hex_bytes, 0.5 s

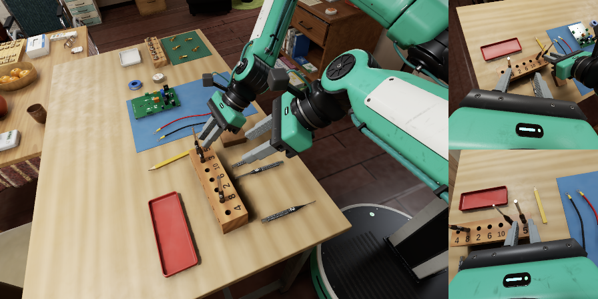R -89 480 441, -64 71 -29, -40 0 91, 21. L 24 368 315, -70 71 10, 15 0 99, 50. Camera 583, -6 77 64, 100 8 0

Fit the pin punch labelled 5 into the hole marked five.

90889340C8058068018B58007FF8008008008008B6
